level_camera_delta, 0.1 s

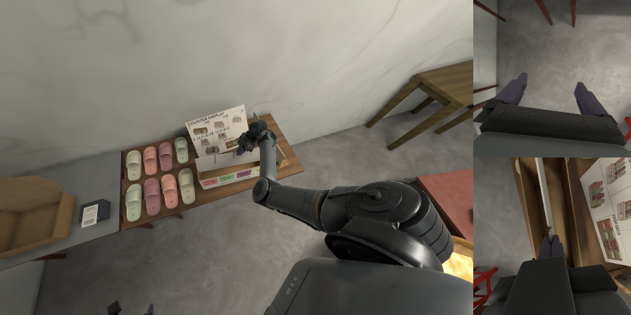R 14 776 477, -43 90 -12, -27 0 96, 6. L -341 718 -202, -35 93 13, 91 30 29, 94. Base. Head -49 60. Camera 1785, 0 87 50, 100 0 0

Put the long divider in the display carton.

R495522499501500495494 L500500500 B500500500
